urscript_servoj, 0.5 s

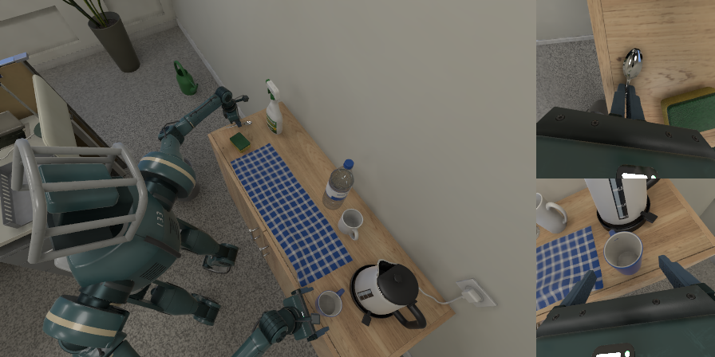R joints 68 26 -73 90 -130 57 30, 606 -21 916, 57 39 -72, 56 -83 0, 110. L joints -48 42 75 79 64 -88 -31, 74 729 815, 19 9 -98, 44 -90 1, 5. Torso joints 365. Camera 494 -89 1855, -16 46 -88, 96 27 -3
servoj([1.1873, 0.4611, -1.2698, 1.5665, -2.2725, 0.9958, 0.5214]) # right
rq_move(1) # right
servoj([-0.8413, 0.7247, 1.3090, 1.3731, 1.1138, -1.5288, -0.5485]) # left
rq_move(244) # left
set_torso([0.365])

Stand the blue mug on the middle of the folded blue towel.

servoj([1.0124, 0.5040, -1.2406, 1.6140, -2.5907, 0.7334, 0.6502]) # right
servoj([-0.8759, 0.7314, 1.3901, 1.5691, 1.1386, -1.6684, -0.3970]) # left
rq_move(254) # left
